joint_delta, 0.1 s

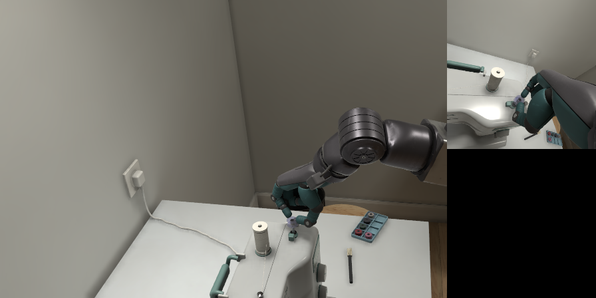R joints 27 111 65 -22 -80 49, 577 -324 317, 16 3 -99, 26 -97 1, 0, tips 17 33 105, 18 61 105, 7 32 71, -8 29 64, -17 31 57. Torso joints 562. Camera 940 294 897, -32 -81 -49, -88 44 -14

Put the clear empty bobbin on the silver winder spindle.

R500498499500502501501t500504497i501494496m500500500r500500499l500500500
